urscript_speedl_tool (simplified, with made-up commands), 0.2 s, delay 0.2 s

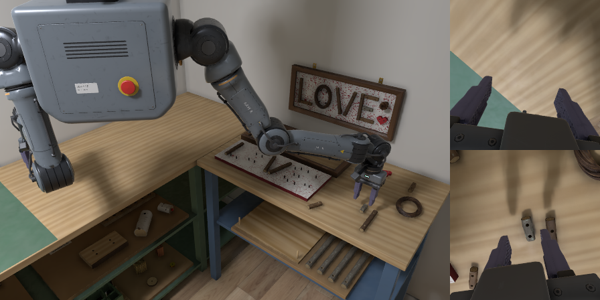R 478 817 998, 0 100 0, 74 0 -67, 45. L -701 740 1130, 0 100 0, 100 0 -7, 94. Base. Camera 869, -1 52 85, 100 2 0

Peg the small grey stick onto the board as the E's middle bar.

right: speedl(in_tool([0.001, 0.000, 0.010, 0.01, 0.00, -0.02]), a=5)
right: rq_move(133)
left: speedl(in_tool([0.000, 0.000, 0.000, 0.00, 0.00, 0.00]), a=5)
left: rq_move(0)
set_base([0.000, 0.000, 0.00])
